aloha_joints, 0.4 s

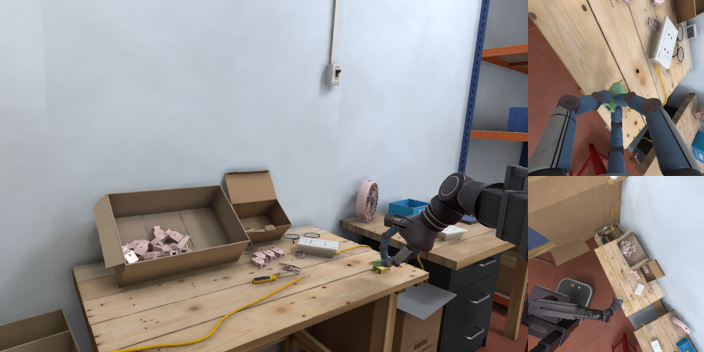R joints 79 42 42 26 -62 14, 264 -612 69, 47 -39 -79, -25 -92 31, 10, tips 0 -17 145, 5 3 144, -14 9 146. Torso joints 334. Camera 438 244 392, 17 -97 -16, -98 -18 5
[1.381, 0.042, 0.042, 0.457, -1.076, 0.246, 0.07, 0.000, -0.017, 0.145, 0.005, 0.003, 0.144, -0.014, 0.009, 0.146, 0.334]

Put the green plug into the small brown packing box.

[1.279, 0.053, 0.053, 0.502, -0.912, 0.271, 0.00, 0.000, -0.010, 0.143, 0.005, 0.002, 0.143, -0.006, -0.002, 0.140, 0.335]
